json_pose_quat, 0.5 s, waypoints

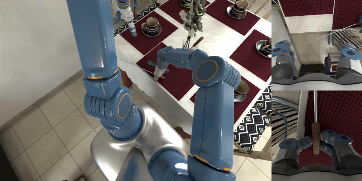R 404 228 16, 0 1 -100, 96 27 0, 12, tips 0 -19 108, 15 15 110, -15 17 109. L 380 509 241, 0 0 -100, 0 -100 0, 115, tips 0 72 116, 15 -71 117, -15 -71 117. Camera 19 41 754, 25 26 -93, 73 -68 0
{"right": {"position": [0.404, 0.228, 0.016], "rotation": [0.004, -0.602, -0.798, -0.002], "gripper": 0.012, "thumb": [0.000, -0.019, 0.108], "index": [0.015, 0.015, 0.110], "middle": [-0.015, 0.017, 0.109]}, "left": {"position": [0.380, 0.509, 0.241], "rotation": [0.000, 1.000, 0.000, 0.000], "gripper": 0.115, "thumb": [0.000, 0.072, 0.116], "index": [0.015, -0.071, 0.117], "middle": [-0.015, -0.071, 0.117]}}

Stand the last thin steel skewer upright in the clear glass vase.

{"right": {"position": [0.405, 0.228, 0.025], "rotation": [0.003, -0.622, -0.783, -0.002], "gripper": 0.000, "thumb": [0.000, -0.011, 0.103], "index": [0.015, 0.009, 0.105], "middle": [-0.015, 0.010, 0.106]}, "left": {"position": [0.380, 0.510, 0.241]}}
